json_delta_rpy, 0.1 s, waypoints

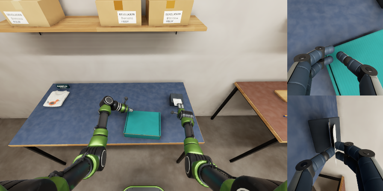R 749 -311 109, 95 -9 -31, 31 -3 95, 0, tips 0 -7 146, 12 7 146, -12 6 146. L 688 115 156, 53 -31 -79, -50 -86 0, 4, tips 0 11 146, 12 -10 147, -12 -10 147. Base. Head 0 48. Camera 114 0 953, 67 0 -74, 0 -100 0

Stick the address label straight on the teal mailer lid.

{"right": {"position": {"x": -27.8, "y": 9.0, "z": 29.2}, "rotation": {"roll": 0.0, "pitch": -0.1, "yaw": 0.0}, "thumb": {"thumb_x": 0.0, "thumb_y": 6.5, "thumb_z": -2.7}, "index": {"index_x": 0.0, "index_y": -4.0, "index_z": -1.7}, "middle": {"middle_x": 0.0, "middle_y": -4.7, "middle_z": -2.0}}, "left": {"position": {"x": -0.1, "y": 0.0, "z": -0.1}, "rotation": {"roll": 0.0, "pitch": 0.0, "yaw": 0.3}, "thumb": {"thumb_x": 0.0, "thumb_y": 0.0, "thumb_z": -0.4}, "index": {"index_x": 0.0, "index_y": 0.5, "index_z": 0.2}, "middle": {"middle_x": 0.0, "middle_y": 0.7, "middle_z": -0.3}}, "base": {"forward": 0.0, "left": -0.4, "turn_left": 0.0}, "head": {"pan": 0.0, "tilt": 0.2}}
